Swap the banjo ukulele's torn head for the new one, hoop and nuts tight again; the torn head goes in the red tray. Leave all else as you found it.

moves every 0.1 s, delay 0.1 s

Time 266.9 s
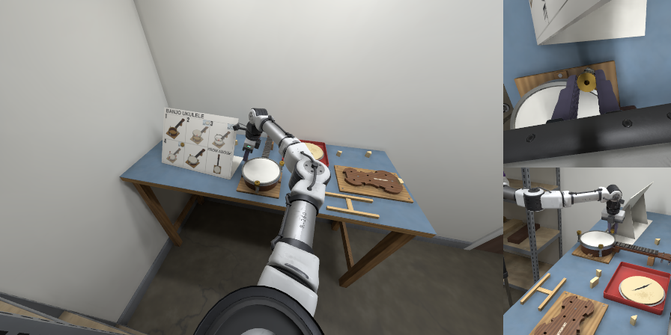C541 R494631417475597508530500595022e541580328

R500500500500560500500
R500500500500560500500e502484498
R500500500500556500510
R500500500500537500500
hold
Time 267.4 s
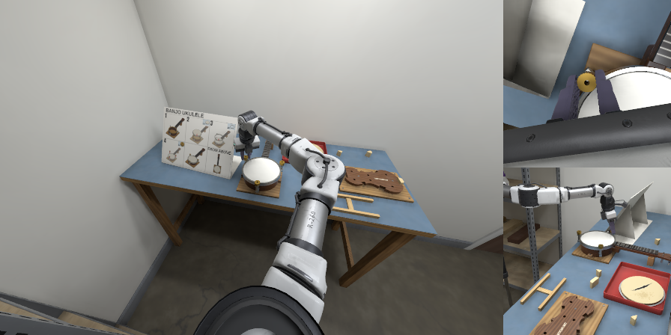C541 R494630417495597525598500521022e545573325

hold
R500500500500500500500
hold
R500500500500496500500
R499500500500476500500
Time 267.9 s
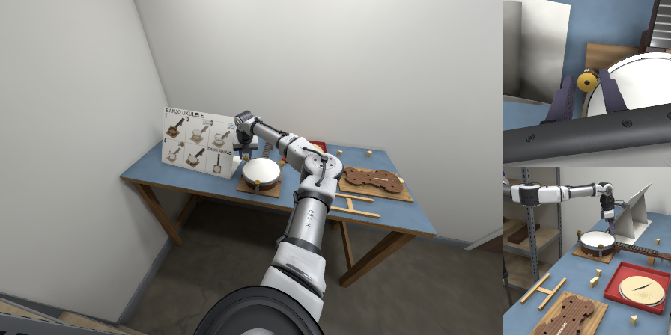C541 R494630417498597526600500508032e544573326

R499500500500454501500e506508498
R500501500500443501500
R500500500500440501500
R499500499500439500500e486510507
R499500499500439500500
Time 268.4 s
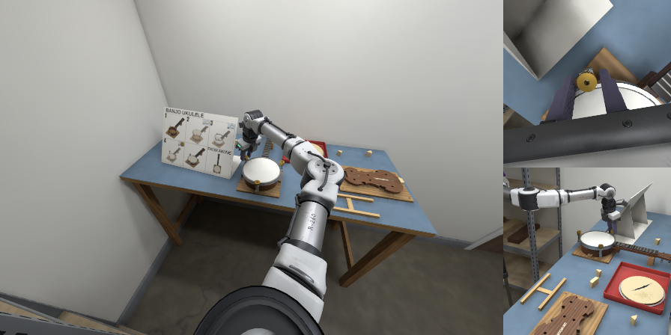C541 R494630417481597518568500573032e545578326

R500500499500440500500
R500501500500442501500
R500500500500455501468
R500500500500476500500
Re495494502
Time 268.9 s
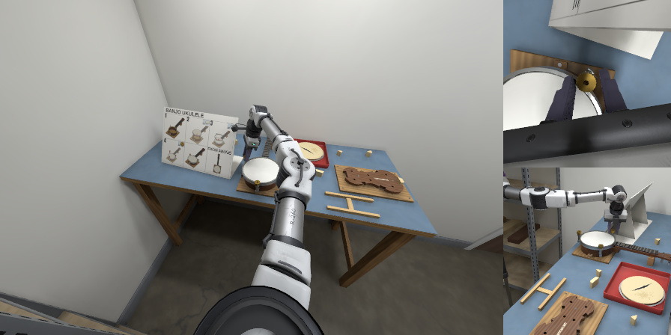C541 R494631416474596493476500597032e529580332

hold
hold
hold
R500500501501513500500
R500500501501534499500
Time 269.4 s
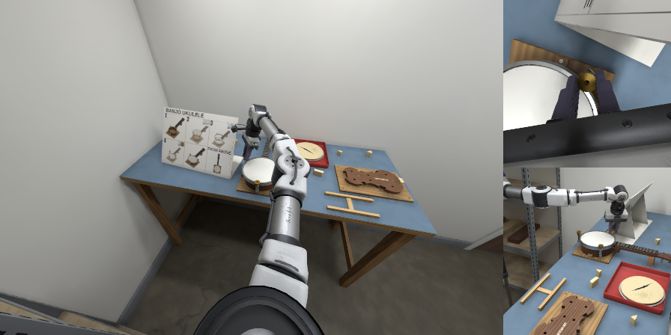C541 R494630416475597492469500595023e527579333

R500500501500551499500e539499486
R500500501500558499500
R500500501500560499500
R500500501500561500500e520488489
R500500500500561500500
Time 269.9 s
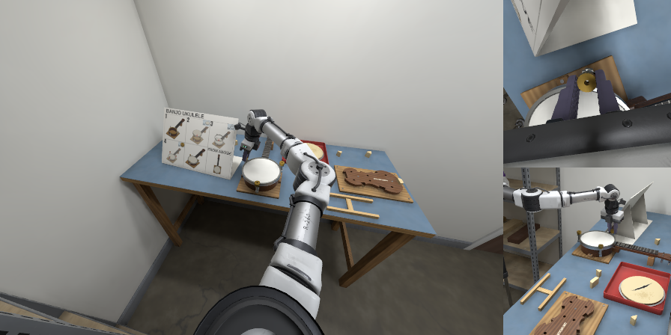C541 R494631417478597513550500587023e543580327

R500500500500560500500
R501500500500556500510
R500500500500536500500e494492503
R500500500500515499500
hold
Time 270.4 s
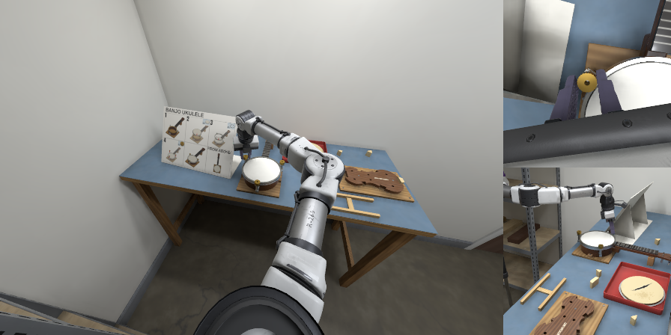C541 R494630417497597526599500511032e545573326

R500501499500496500500
R499500500500476501500
R499500500499454501500e506509497
R500500500499442501500
R499500500500440501500
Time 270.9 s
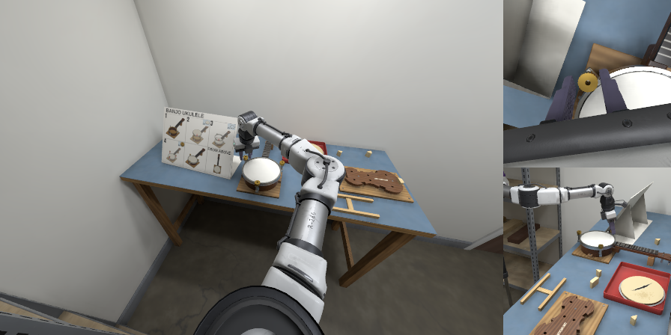C541 R494630417490597524592500539033e546575325

R499501499500440501500
R500500499500440500500e478506511
R500500500501440500500
R500500500501441501500
R500501499500454501467
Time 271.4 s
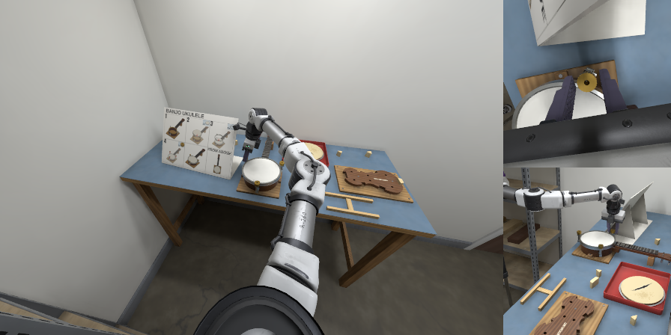C541 R494631417475597503511500599033e537580329

R500500500500476500500
R500499500
hold
hold
hold
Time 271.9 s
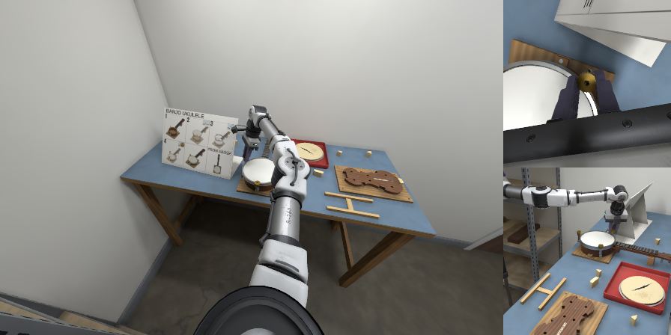C541 R494632416475596492469500595022e527580333

R500499501501512499500
R500499501501534499500
R500499501500551499500e539497486
R500499501500558500500
R500500501500560500500
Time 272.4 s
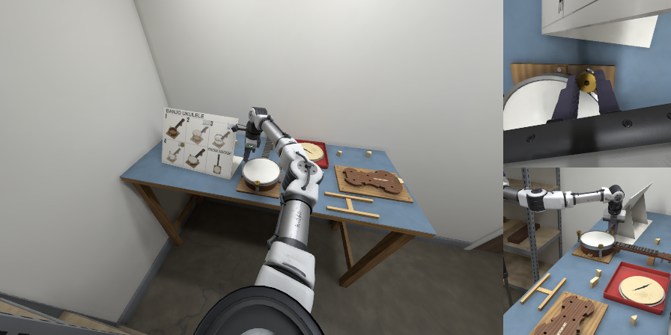C541 R494631416475597503509500600022e537581329

R500500501500561500500e520488489
R500500500500561500500
R500500500500560500500
R500499500500556499500e494486502
R500499500500536499500
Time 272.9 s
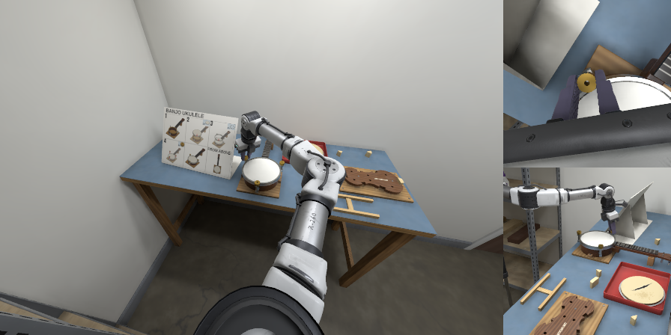C541 R494631417490597524592500539022e546575325

R500499500500515500500
hold
hold
R500499500500500500510
hold
hold
